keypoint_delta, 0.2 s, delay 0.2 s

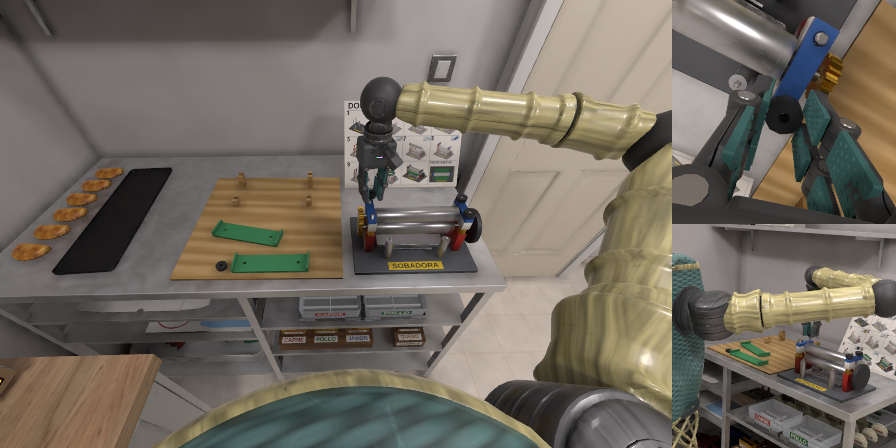R 92 447 565, 0 100 0, -98 0 -21, 27. Base. Head -19 45. Camera 1493, 0 71 70, 100 0 0

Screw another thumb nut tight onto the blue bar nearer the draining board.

R500508500490500497510500501 B500500500
